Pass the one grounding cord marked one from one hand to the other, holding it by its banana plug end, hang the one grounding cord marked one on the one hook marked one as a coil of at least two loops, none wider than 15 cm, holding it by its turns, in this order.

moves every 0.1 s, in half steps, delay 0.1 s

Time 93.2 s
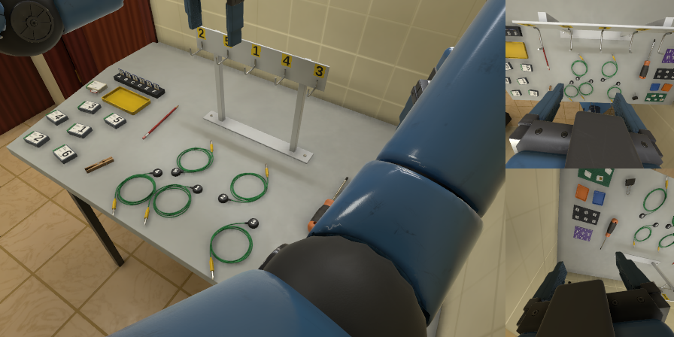C548 R564573331507598519401505512094e510549266 L482571402500600500576500435094e433538344

hold
R500504500 L500504500
R500518500e500518500 L500518500e500518500
R500536500e500536500 L499536498e500536500
R500548500e499546498 L500548500e499546498
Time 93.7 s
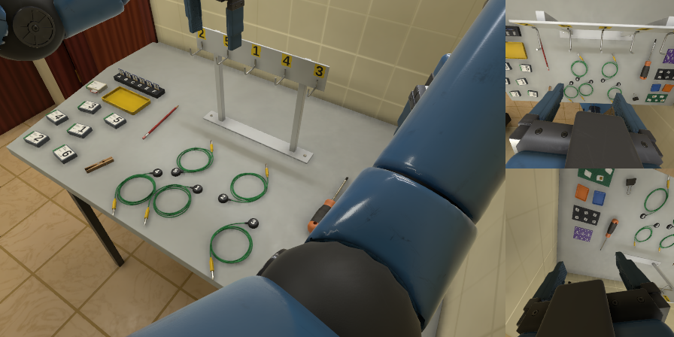C548 R563578331507598519401505512094e510553266 L482576402500600500576500435094e432542344

R500548500e499546498 L501548502e499544498
R500546500e499544498 L500546500e499544498
R500536500e501540502 L499536498e500540500
R499518498e502530504 L499518498e501530502
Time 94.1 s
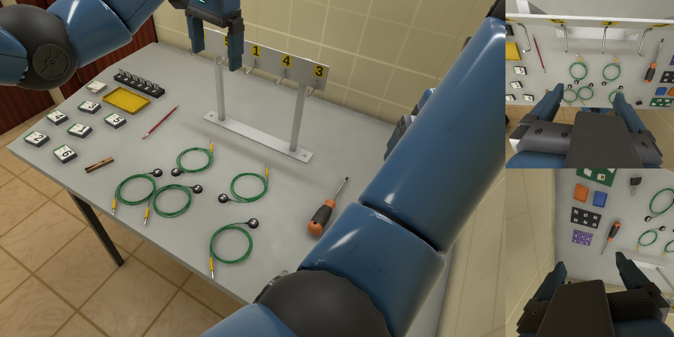C548 R564588331507598519401505512094e510562266 L482586402500600500576500435094e432551344

hold
hold
hold
hold
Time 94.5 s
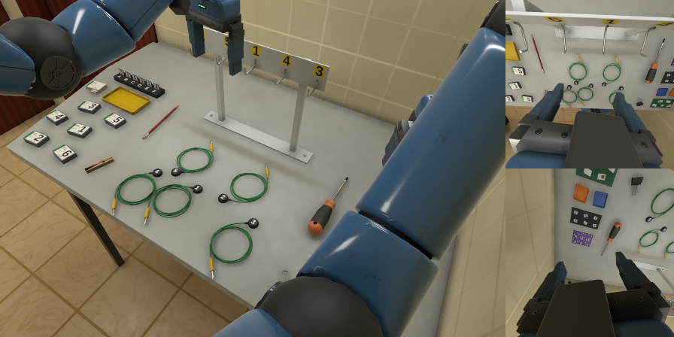C548 R564588331507598519401505512094e510564266 L482586402500600500576500435094e433553345

R496502502500498500500 L497502499
R487508509501490497500 L493508499501508497500
R474516519501478493460 L485516501501516493460
R451528536500460488460 L472526499500528487460
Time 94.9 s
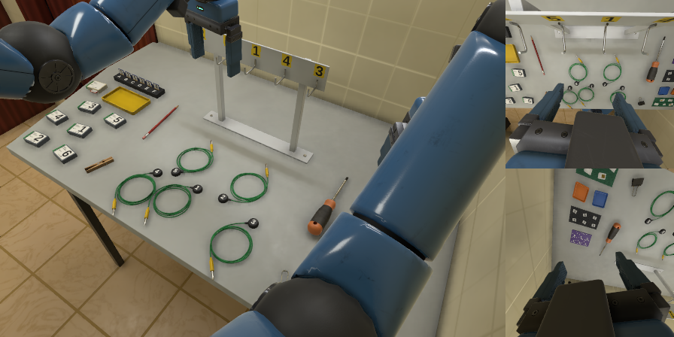C548 R561590333508598520400507504094e508565266 L481588402502600500572498430094e431555344

R427538551501444481460 L461536499499540485460
R411544558502432478500 L448546496499550482500
R402548558501426477460 L441550491500558479460
R395550555502422474460 L439550488501562477460
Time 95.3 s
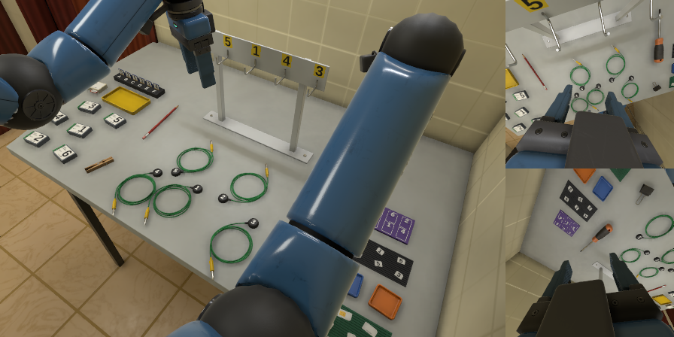C548 R543600345512596525413522456058e496571267 L470597401516599496541490409050e419566341

R388552550503418471472 L441546484503562476470
R384550543503416471500 L444540480507558476500
R383548536502416470500 L448534476510556476500
R380546531503418469500 L449532473512556475500
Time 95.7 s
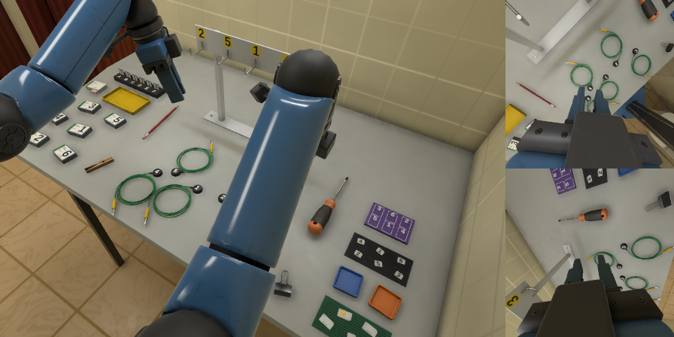C548 R518611355514593535463537415030e483578263 L458607397531595490495491400020e407576334

R380544522503418469500 L447530470515556474500
R385538515503422469500 L448526467519556472500
R387536509505424468500 L451522465520556471500
R385536501506422465500 L457518462520552471500
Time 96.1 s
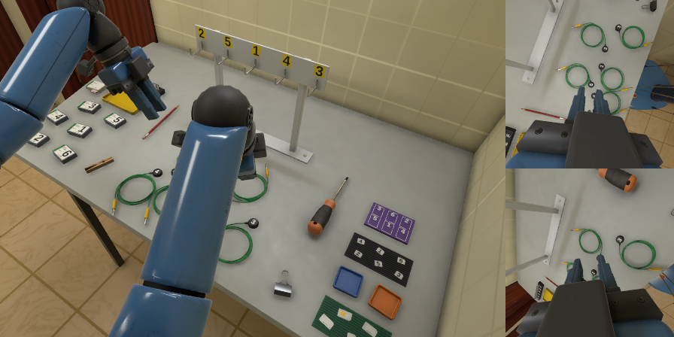C548 R495619359513589544519541411030e474582258 L448612391544589487459507409020e398582328

R383534493505420463500 L460514460521548472500
R381532487507420462500 L461510458525548470500
R382532480508420461500 L462506455528548469500
R383530473509420459500 L463502454533546468500
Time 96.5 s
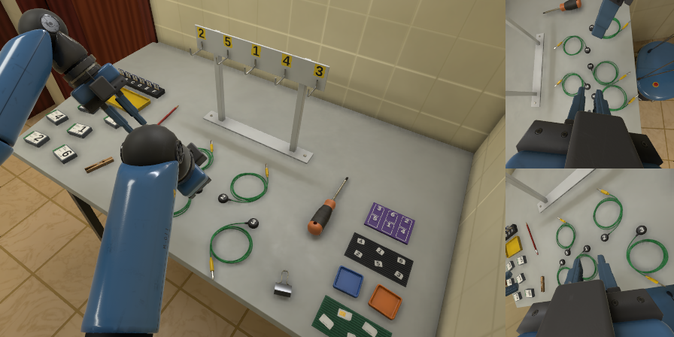C548 R465627357507583556581527449030e465588245 L437615381559579483431538438020e389588315

R390528469512424459500 L465498453535544467500
R406532474510436465500 L473496458530538472500
R426538481508448473500 L480494463524530478500
R453544494505466484500 L487496475516520484500
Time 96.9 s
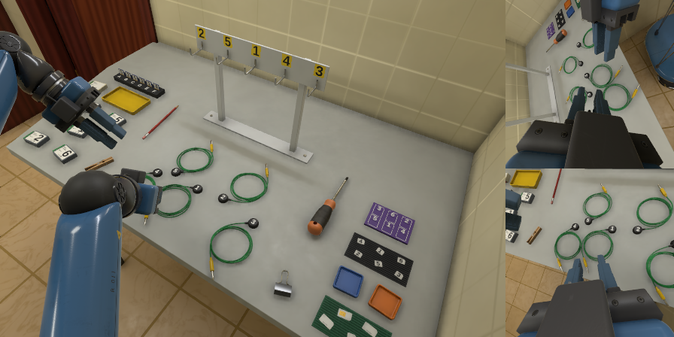C548 R444634352499577563600504497030e462590236 L431614372570569482429564470020e385590305

R475550504502482492500 L491498484509512491500
R492550514 L496498493504506495500
R497546515
R500534512
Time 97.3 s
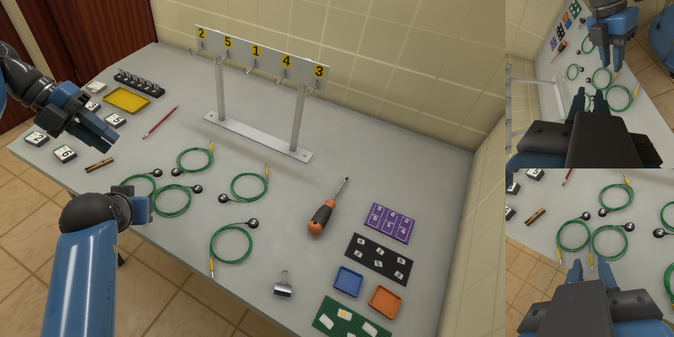C548 R441645354497577564600500505030e461589239 L430614370572566481431569477020e384591303

R501520506
R501508502
hold
hold
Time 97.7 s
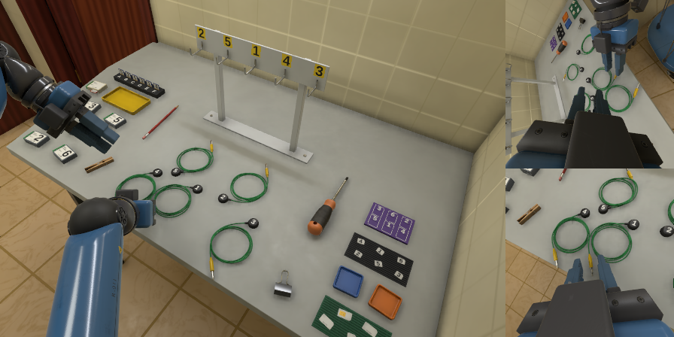C548 R441648355497577564600500504030e461589240 L430614370572567481431568477020e384591303

R499508503
R497518504500502500500
R497524506502504499500
R497524504
R499518503
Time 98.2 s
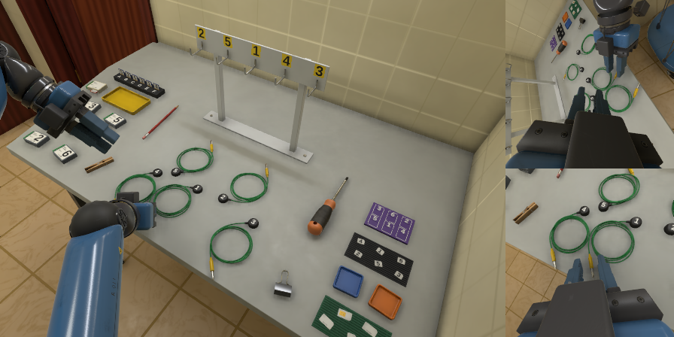C548 R441652356498576564600500503030e460588242 L430614370572567481431568477020e384591303

R500510500
R502504499
R502504499500500500470
hold
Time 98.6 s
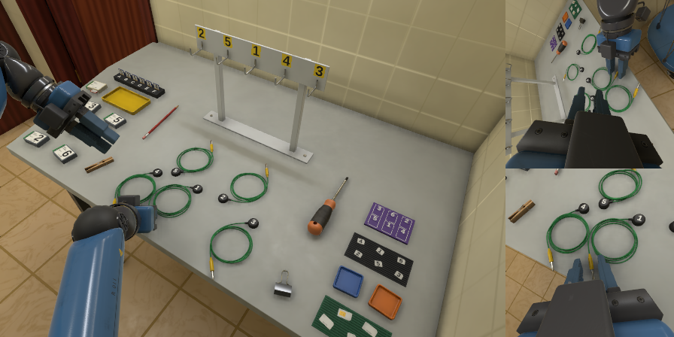C548 R441654356498576565600500503031e460588243 L430614369572567481431568477020e385591303

hold
hold
hold
hold
L500500500
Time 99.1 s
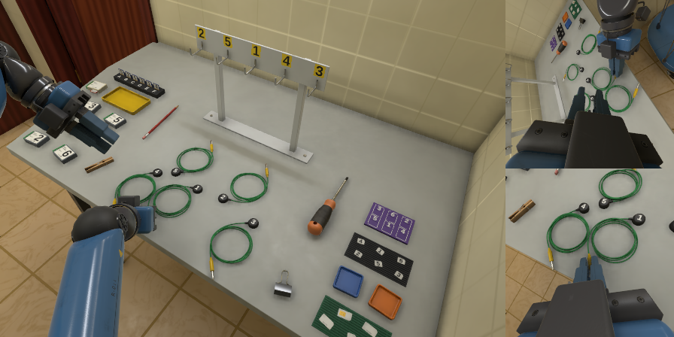C548 R440654356498576565600500503007e460588243 L430614369572567481431568477020e384591303

hold
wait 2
R500496500
R500486500
R501468502
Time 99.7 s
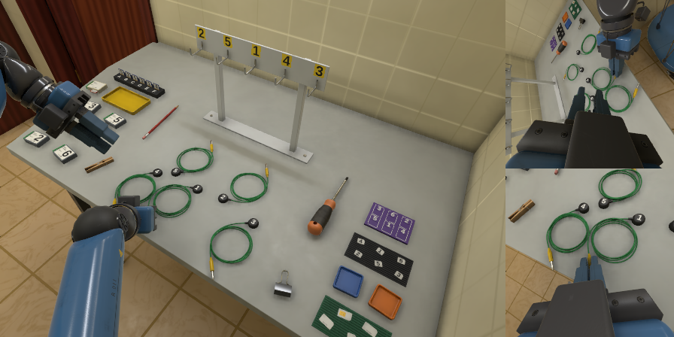C548 R441654356498576565600500503007e460588243 L430614369572567481431568477020e384591303

R503456501503498496500
R504448503508494489500 L500500500
R506444506513488482500 L502500499
R508446507519484472500 L504500500
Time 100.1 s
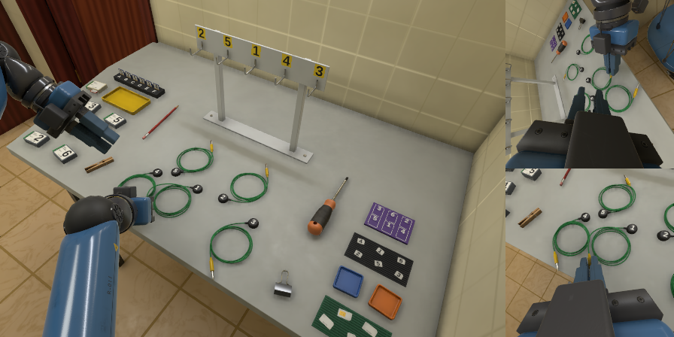C548 R441645356500575567600496505007e460589240 L430614370572567481431568477020e384591303

R509450509522480465500 L508500498
R510448510526478463500 L516502496
R510446510529476461500 L521502493
R510446510529476461500 L527502492
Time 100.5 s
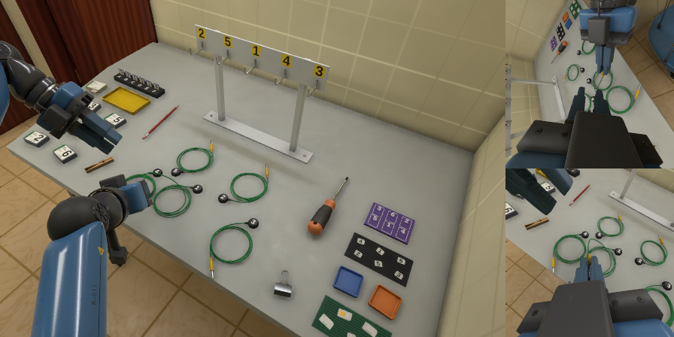C548 R443632358506560580592466518007e461590234 L433614369572567481431568477020e385591302

R509448509526478463500 L530504493
R507454508523480467500 L529504491
R506462506520482471500 L529504491
R505470504516488480500 L522502495
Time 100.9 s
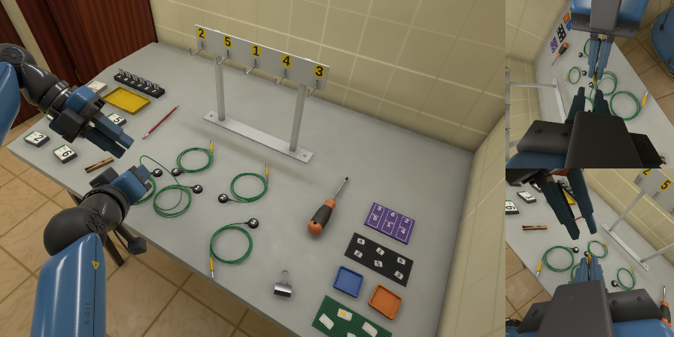C548 R445621360506542590576439523007e463591230 L439615367572567481431568477020e386591301

R504482503509492488500 L512500498
R501492502503496494500
L502500499
hold
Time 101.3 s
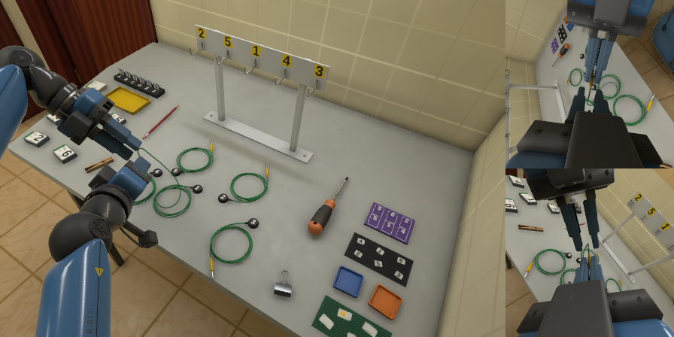C548 R446618361504536593569432523007e463591229 L441615367572567481431568477020e386591300

hold
L505506497498500501500
L513514495
L519520494
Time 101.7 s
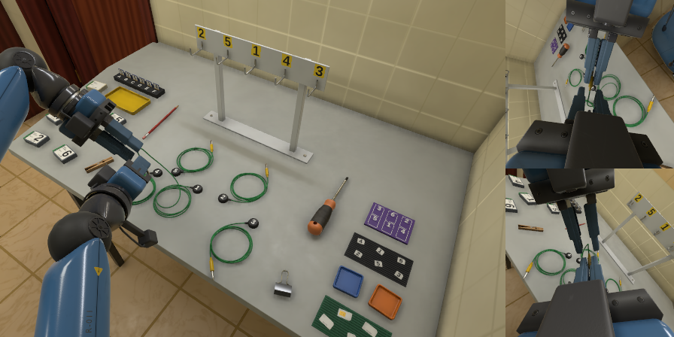C548 R446618361505536593569432523007e463591229 L442616366572567480430568477020e386591300

L522522495499500498500
L518516495
L510508497500500500500
L504504498
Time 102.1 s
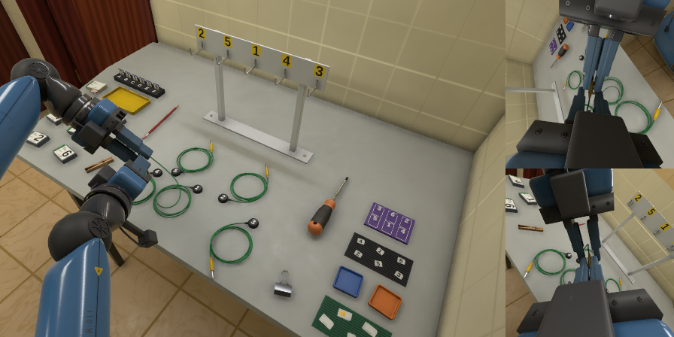C548 R446618361505536593569432523007e463591229 L447620365572566480431568477020e387591300

hold
hold
L500500500500500500480
hold
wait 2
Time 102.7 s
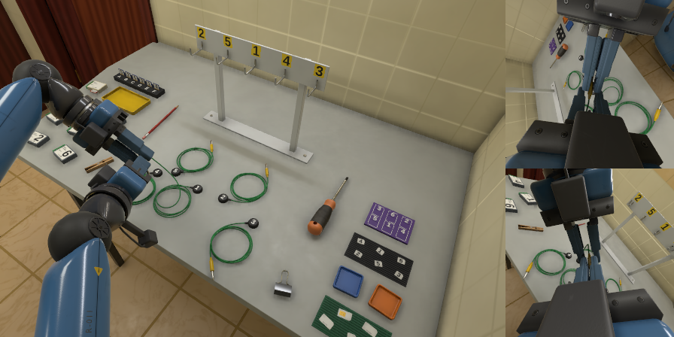C548 R446618361505536593569432523007e463591229 L447621365572566480431568477020e387591300

hold
hold
hold
hold
R502500499502500499515
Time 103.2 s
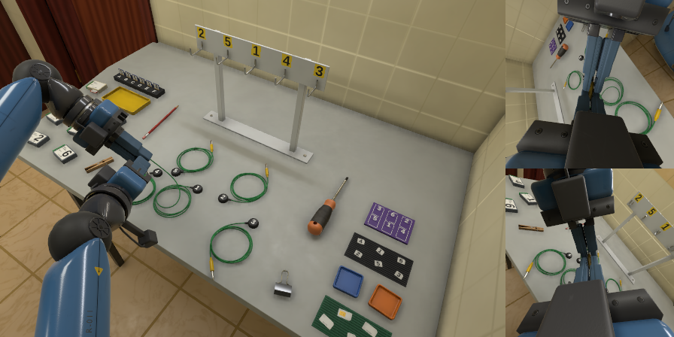C548 R446618361504537593569432524007e463591229 L447621365572566480431568477007e387591300

hold
hold
R500498500
hold
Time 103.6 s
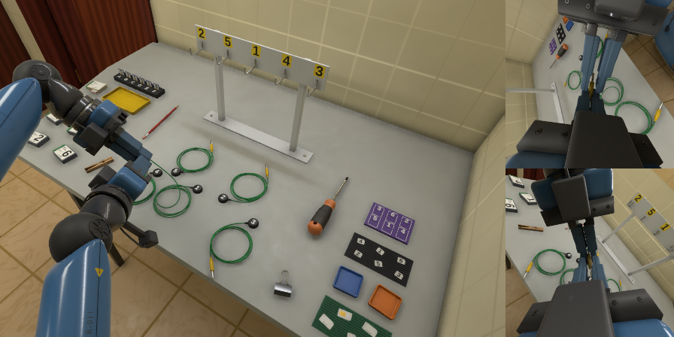C548 R446618361504536593569432523022e463591229 L447621365572566480431568477007e387591300

hold
R500498496
R500494487
R500490470498500501500 L501502497499500503500
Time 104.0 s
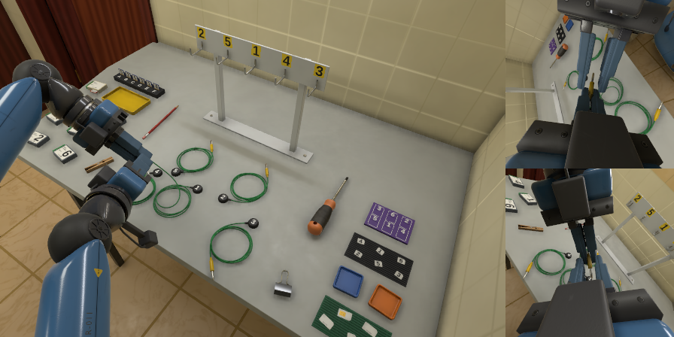C548 R446618360505536593569432523022e463591228 L447621365572566480431568476007e387591300

R500484454499502503500 L502506495495498507500
R509484436497504506500 L503516489490494515500
R521488422490508515500 L504528482487490526500
R532494412485512522500 L504538477482486535500
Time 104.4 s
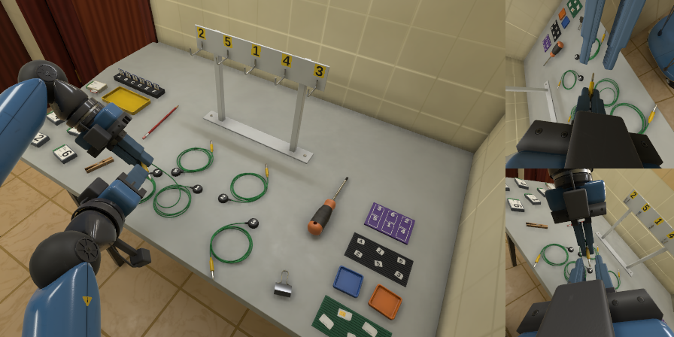C548 R447615349505539592572435523022e465592219 L447624364567571478426561471007e387591300

R537500405480516527500 L504542475481482540500
R534502416480514527500 L503544476484480541500
R522500440485510519500 L501544477487478543500
R513500466491506512500 L501544477492476543500
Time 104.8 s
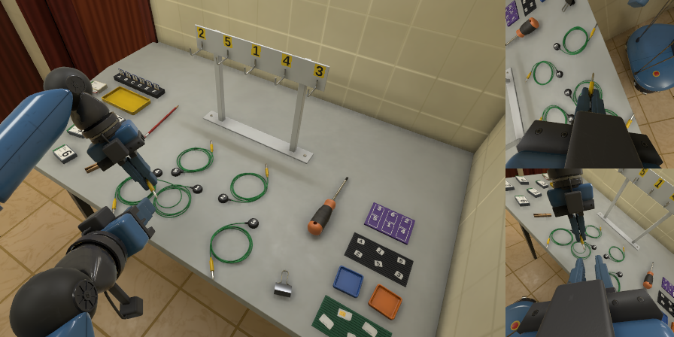C548 R454614328505553585586454523022e470591201 L448634357543587476417528451007e389591299

L502544478495474541500
R502500499 L501542481498476538500
R500500500 L500538484498482530500
L499534489500488521500
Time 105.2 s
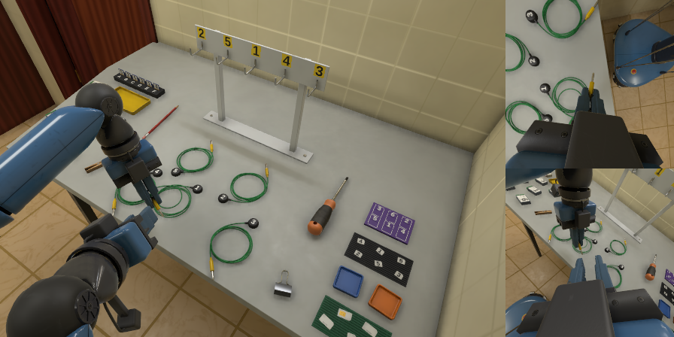C548 R455614327505554584587457523022e470590200 L448644353521596479422503437007e392591299

L499534494501494511500
L501530497
L500526500
L500522500500498500515
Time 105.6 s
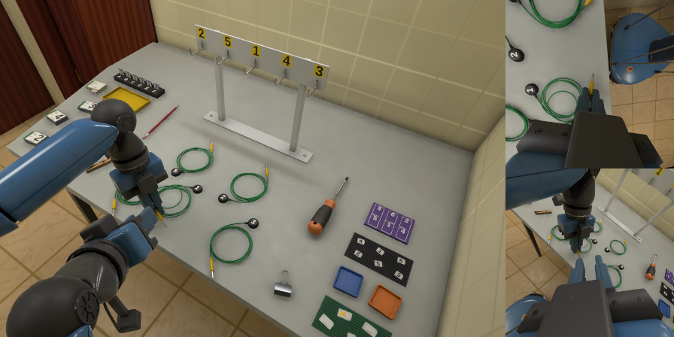C548 R455614327505554584587457523022e470590200 L448651352517597480424500435007e392591299

L500514500
L500506500
hold
hold
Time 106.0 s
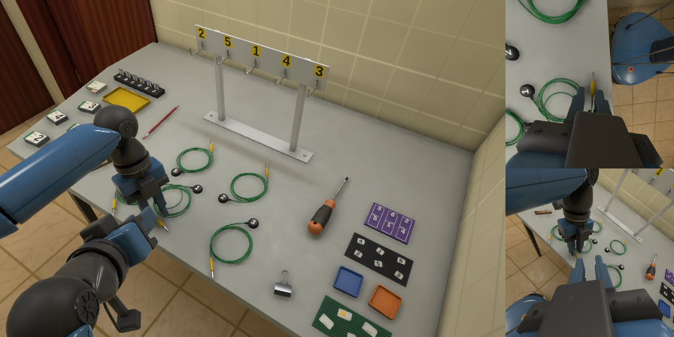C548 R455614327505554584587457523022e470590200 L448653352517597480425500434022e392591299

hold
hold
hold
L500500500
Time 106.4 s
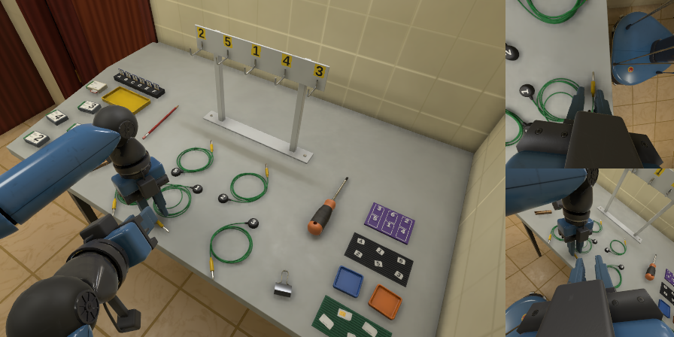C548 R455614327505554584587457523022e470590200 L448653352517597480425500434022e392591299

hold
hold
hold
hold
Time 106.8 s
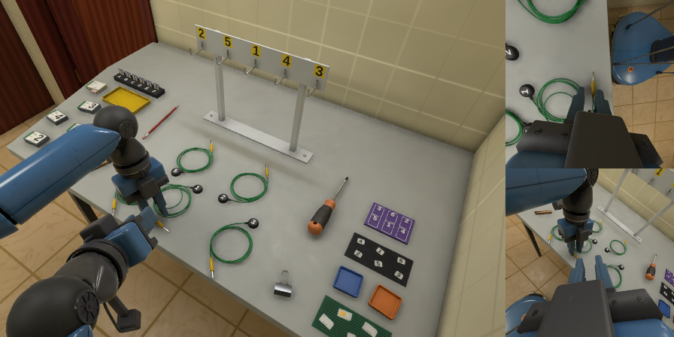C548 R455614327505554584587457523022e470590200 L448653352517597480425500434022e392591299

hold
hold
hold
hold
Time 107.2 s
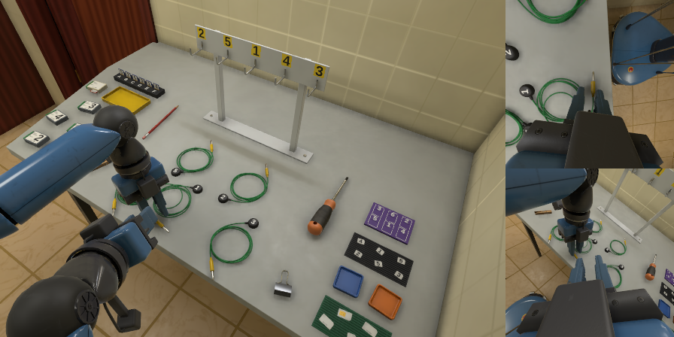C548 R455614327505554584587457523022e470590200 L448653352517597480425500434022e392591299

hold
hold
hold
hold
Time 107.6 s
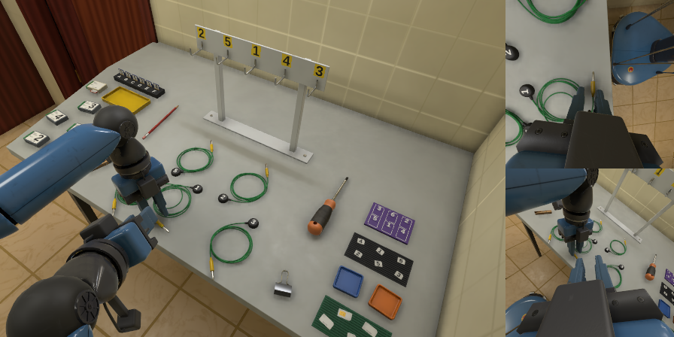C548 R455614327505554584587457523022e470590200 L448653352517597480425500434022e392591299

hold
hold
L500490500
L501478502500500500508
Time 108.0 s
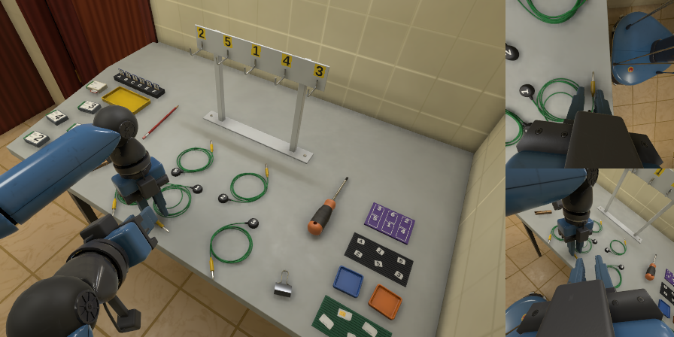C548 R455614327505554584587457523022e470590200 L448652352517597480425500434022e392591299

L502468508500490496500
L505466518500478491500
L511478533498460483500
L515490549495442478500
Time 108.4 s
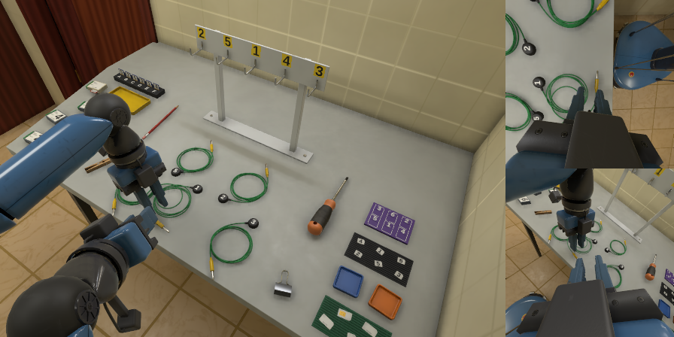C548 R455614327505554584587457523022e470590200 L450646357527595483437504422030e391591299

L515496558493434474500
L515498560492430473500
L513498561490428469500
L510496561488430470500
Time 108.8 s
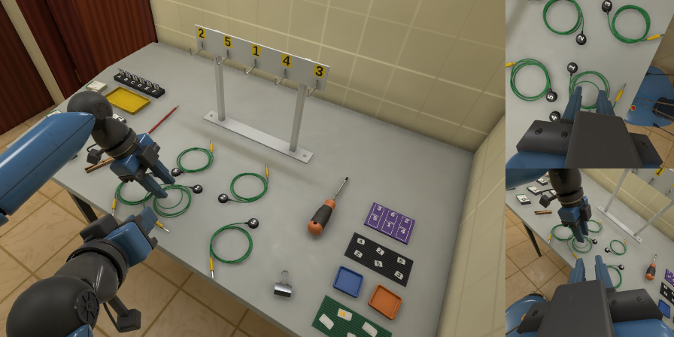C548 R455614327505554584587457523022e470590200 L453645370551586498486506401030e389591299

L505494547489446476500
L503496530494466485500
L500500513498484492500
hold
